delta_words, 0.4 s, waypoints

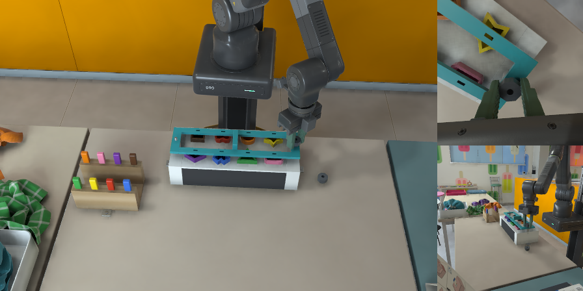R 204 1004 928, 0 100 0, 81 0 59, 26. Base. Camera 1125, 0 74 67, 100 0 0

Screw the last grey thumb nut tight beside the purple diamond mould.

R left 1 up 9 away 1 cw 1 open 11 B500500500
